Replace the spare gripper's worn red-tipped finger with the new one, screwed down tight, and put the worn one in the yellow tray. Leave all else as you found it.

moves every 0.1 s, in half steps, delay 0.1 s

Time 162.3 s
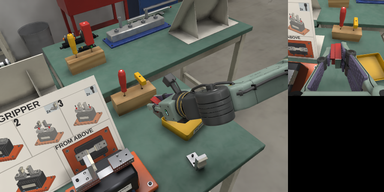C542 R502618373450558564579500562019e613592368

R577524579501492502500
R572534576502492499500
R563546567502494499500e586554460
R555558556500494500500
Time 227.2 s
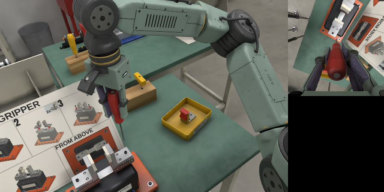C542 R475597350500600498410500544026e552571383

R488502611503416500500e497532515
R487502612503408500500e502512506
R489502608503406500500e503498500
R489502608503402500500e500492497
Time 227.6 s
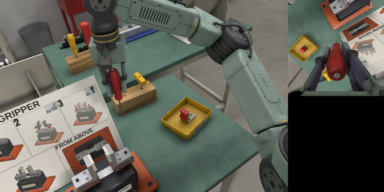C542 R473598373500600499401500487026e552578386

R487502607503404500500e492492493
R487500610503404500500e483492491
R486500608501408502500e473494488
R487502607501414502500e464496487
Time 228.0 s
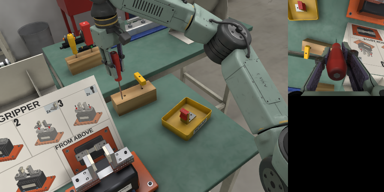C542 R470598397501600499434500425026e549577385

R488506604503422500500e455500485
R490512587504438502500e460504488
R493520562504454502500
R495528545503472500500
